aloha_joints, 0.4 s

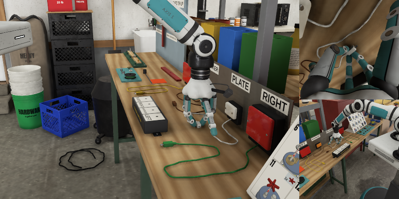R joints -16 73 58 0 50 -169, 716 192 15, 0 0 -100, -100 -9 0, 13, tips 0 -14 147, 113 -37 129, 8 11 147, -9 12 147, -108 -35 133. Torso joints 846. Base. Camera 690 -724 413, -13 93 -34, 99 14 0
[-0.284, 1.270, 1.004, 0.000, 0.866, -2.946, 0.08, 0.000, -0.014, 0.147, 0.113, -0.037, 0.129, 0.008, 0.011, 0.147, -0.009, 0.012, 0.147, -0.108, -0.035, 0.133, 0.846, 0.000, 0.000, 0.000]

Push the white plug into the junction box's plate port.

[-0.284, 1.276, 0.998, 0.001, 0.867, -2.947, 0.00, 0.000, 0.001, 0.138, 0.107, -0.035, 0.134, 0.000, 0.000, 0.139, -0.002, 0.002, 0.140, -0.107, -0.035, 0.134, 0.846, 0.000, 0.000, 0.000]
